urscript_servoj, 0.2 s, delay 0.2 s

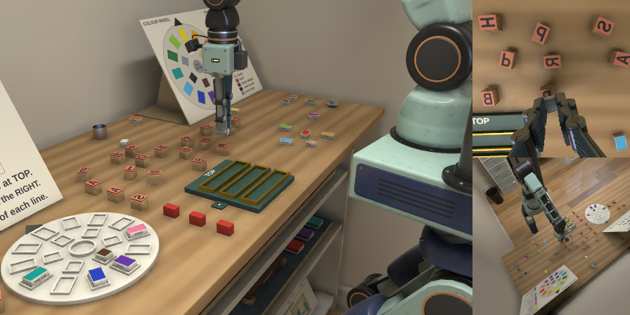R joints 0 25 12 113 -8 43 -7, 466 77 74, 0 0 -100, 41 -91 0, 16. Torso joints 302. Base. Camera -229 817 435, 61 -69 -40, -75 -66 0
servoj([0.0033, 0.4415, 0.2151, 1.9701, -0.1389, 0.7443, -0.1309])
rq_move(225)
set_torso([0.302])
set_base([0.000, 0.000, 0.0000])

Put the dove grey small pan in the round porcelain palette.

servoj([-0.1704, 0.4629, 0.2755, 1.9424, -0.1734, 0.7545, -0.0435])
rq_move(236)
